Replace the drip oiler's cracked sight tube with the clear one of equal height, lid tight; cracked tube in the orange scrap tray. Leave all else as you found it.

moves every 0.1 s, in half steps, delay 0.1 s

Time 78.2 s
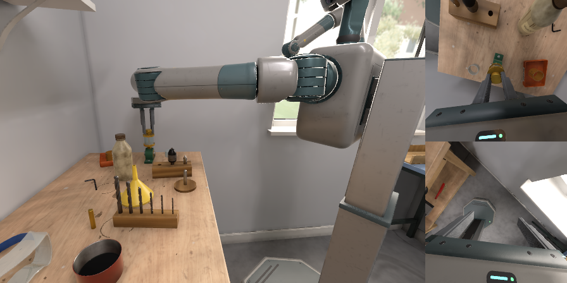C518 R599527519500600500574500567128e671413524 L422569482500600500410500456028e456507404

L504496498500652500500
L504496498500650500500
L504496498500650500500
L504496498500650500500
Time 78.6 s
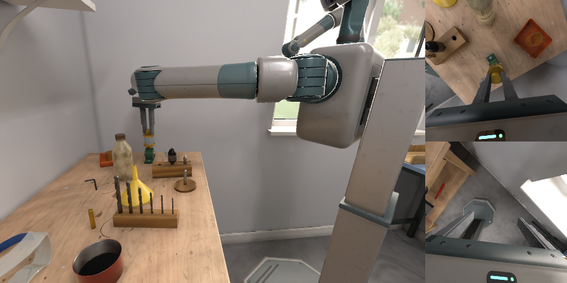C518 R599527519500600500574500567128e671413524 L422569482500600500407500537028e456507404

L504496498500650500500
L502496498500652500500
L502496498500652500500
L502496498500652500500
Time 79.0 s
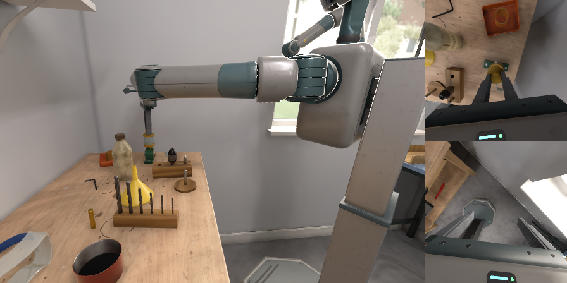C518 R599527519500600500574500567128e671413524 L422569482500600500464500593028e456506404

L502496498500650500500
L502496498500650500500
L502496498500650500500
L502496498500644500500
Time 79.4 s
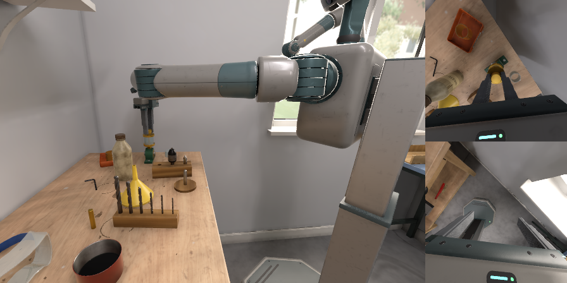C518 R599527519500600500574500567128e671413524 L422570482500600500545500589028e456505404

L502496498500604500500
L502496500500560500500
hold
hold
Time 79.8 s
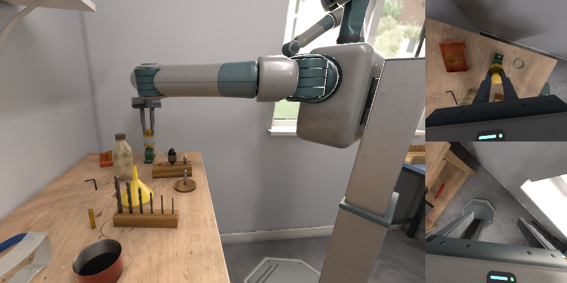C518 R599527519500600500574500567128e671413524 L422570482500600500585500553028e456505404

hold
hold
L504496500500454500512
L504496498500408500500e500494508
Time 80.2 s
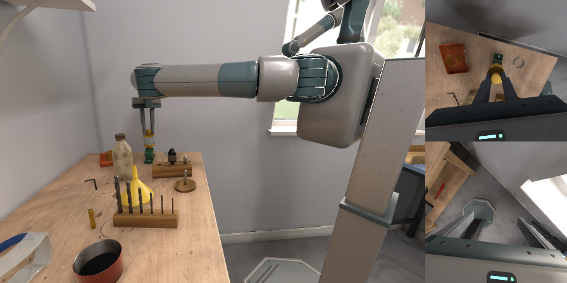C518 R599527519500600500574500567128e671413524 L422570482500600500586500552028e456505404

L504498498500372500500
L502498498500358500500
L502498498502352500500
L502498498502350500500
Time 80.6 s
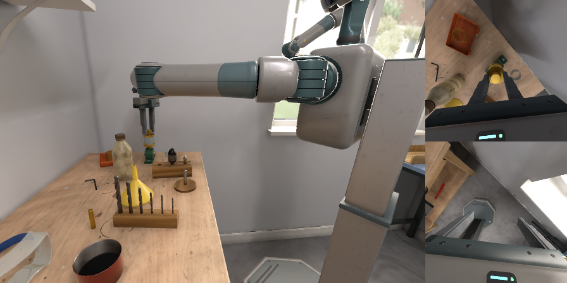C518 R599527519500600500574500567128e671414523 L422569482500600500534500594040e456504404

L502498498500350500500
L502498498500350500500
L502498498500350500500
L502498498500348500500
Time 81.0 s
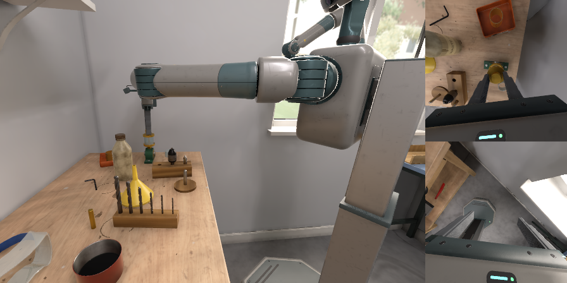C518 R599527519500600500574500567128e672414523 L422569482500600500454500589040e456505404

L502498498500348500500
L504498498500348500500
L504498500502350500500
L504498500502350500500
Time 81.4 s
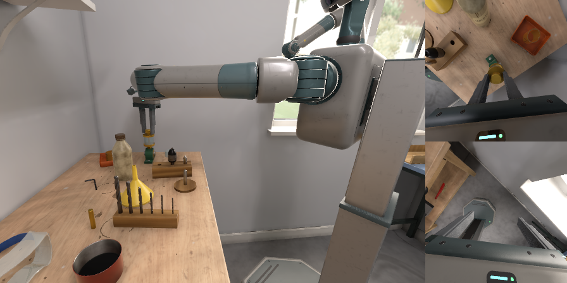C518 R599527519500600500574500567128e672414523 L422569482500600500403500526040e456506404

L502498498500350500500
L502498498500350500500
L502498498500350500500
L502498500500348500500
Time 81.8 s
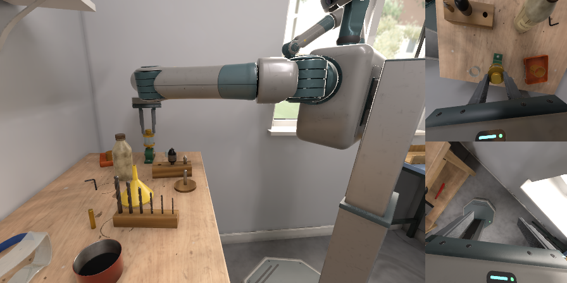C518 R599527519500600500574500567128e672414523 L422569482500600500416500446040e456507404

L502496498500348500500
L502496498500348500500
L502496498500350500500
L502498498500350500500
